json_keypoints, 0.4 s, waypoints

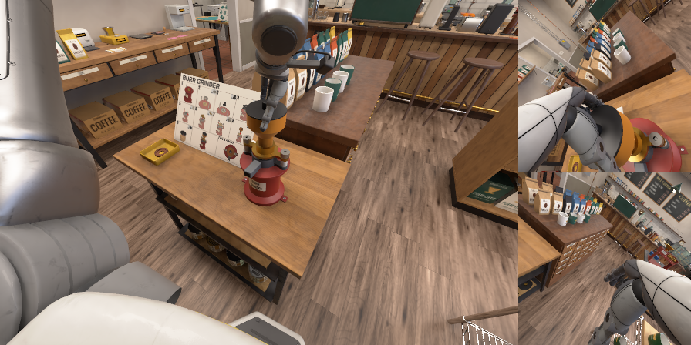R 406 -389 444, 0 0 -100, 100 0 0, 104, tips 9 -10 133, 25 112 135, 7 113 135, -11 113 131. L 545 196 308, -4 17 -99, -96 -28 -1, 104, tips 9 11 133, 26 -111 135, 7 -109 135, -11 -108 132. Base. Head 25 45. Camera 127 32 547, 64 30 -71, 42 -91 0
{"right": {"points": [406.2, -389.6, 563.7, 344.1, -389.3, 443.8, 467.8, -389.2, 443.6], "thumb": [8.8, -10.0, 133.1], "index": [24.9, 112.2, 134.9], "middle": [6.5, 112.7, 135.3], "ring": [-11.4, 113.1, 131.3]}, "left": {"points": [549.7, 175.6, 426.4, 486.0, 178.3, 307.4, 604.8, 212.9, 309.0], "thumb": [8.6, 11.4, 132.5], "index": [25.9, -111.5, 134.8], "middle": [6.7, -108.9, 135.5], "ring": [-10.9, -107.5, 131.8]}, "base": [0.0, 0.0, 0.000], "head": [0.433, 0.791]}

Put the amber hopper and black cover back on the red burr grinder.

{"right": {"points": [406.4, -389.4, 563.7, 344.3, -389.1, 443.9, 468.0, -389.0, 443.6]}, "left": {"points": [549.8, 175.4, 437.1, 486.0, 178.2, 318.2, 604.8, 212.8, 319.6], "thumb": [7.4, 24.8, 124.0], "index": [25.2, -126.7, 125.7], "middle": [6.7, -124.3, 128.1], "ring": [-10.9, -123.1, 125.2]}}
